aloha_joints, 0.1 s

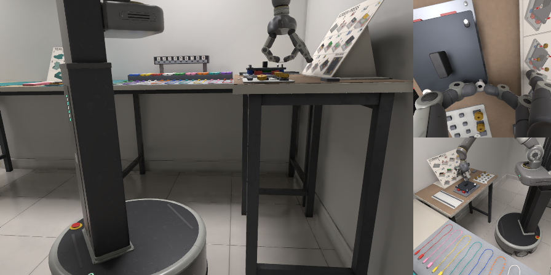R joints 15 43 -1 96 -14 44 28, 630 -174 914, 4 -6 -100, 60 -79 7, 13, tips 0 -23 158, 30 100 173, 0 13 160, -30 105 172. Torso joints 815. Base. Camera -254 -997 909, 51 82 -26, 85 -53 -2
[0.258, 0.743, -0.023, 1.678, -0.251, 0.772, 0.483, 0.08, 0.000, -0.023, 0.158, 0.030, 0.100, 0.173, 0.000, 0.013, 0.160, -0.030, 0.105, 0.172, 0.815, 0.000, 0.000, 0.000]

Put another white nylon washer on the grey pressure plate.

[0.260, 0.751, -0.023, 1.669, -0.250, 0.773, 0.481, 0.00, 0.000, -0.019, 0.156, 0.030, 0.101, 0.173, 0.000, 0.008, 0.158, -0.030, 0.111, 0.168, 0.815, 0.000, 0.000, 0.000]
